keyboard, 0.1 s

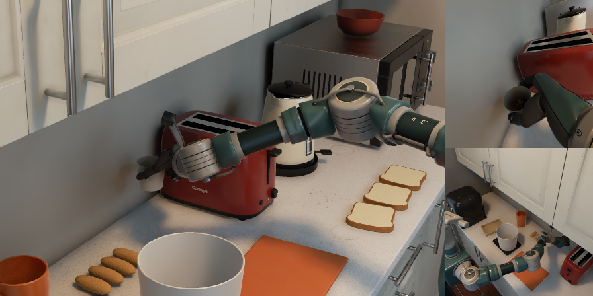R -138 695 1501, -75 57 32, 39 0 92, 52, tips 15 13 124, 24 80 125, 6 81 126, -10 43 56, -22 41 51. Camera 830, 1 39 92, 100 -4 0

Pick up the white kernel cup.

> d5 r11 s12 q2 x15
